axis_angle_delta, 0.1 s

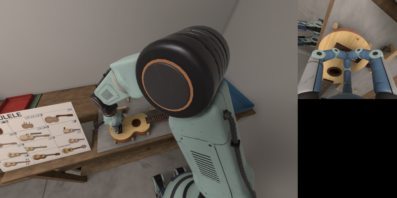R 358 293 96, 0 1 -100, 100 0 0, 2, tips 0 -9 133, 8 4 133, -8 5 132. Base. Camera 48 190 667, 62 -16 -77, -26 -97 0

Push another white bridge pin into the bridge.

position: 0.1 -0.1 -0.2; gripper: 0.0; thumb: 0.0 0.3 -0.1; index: -0.3 -0.3 -0.3; middle: 0.3 -0.2 -0.3
